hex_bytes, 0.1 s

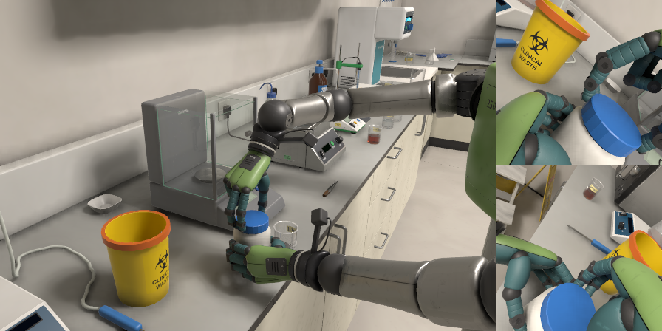R 5 424 741, 0 100 0, -62 1 -79, 60, tips 15 9 125, 24 85 125, 5 82 125, -10 43 56, -22 41 51. L 11 483 734, -23 27 93, 97 -1 25, 71, tips 15 -6 124, 21 -91 126, 4 -91 126, -12 -90 122, -27 -87 109. Camera 1448, 0 38 92, 100 0 0

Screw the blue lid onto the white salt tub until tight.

7FF7F88037FD7F39D688E8008008008008008008008008008008008008008008008008008008008008006B2800800800800800800800800800800800800800800800
